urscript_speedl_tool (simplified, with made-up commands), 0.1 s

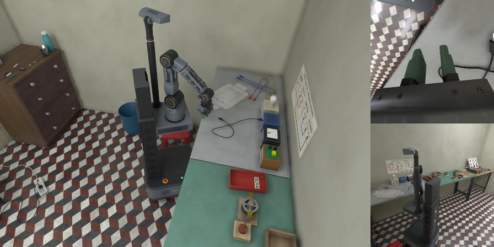R 141 1113 1258, -5 100 7, 83 0 56, 26. Base. Camera 1195, 0 69 72, 100 -1 0

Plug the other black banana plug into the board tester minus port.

speedl(in_tool([-0.003, -0.001, 0.050, 0.00, 0.00, 0.00]), a=5)
rq_move(183)
set_base([0.000, 0.000, 0.00])
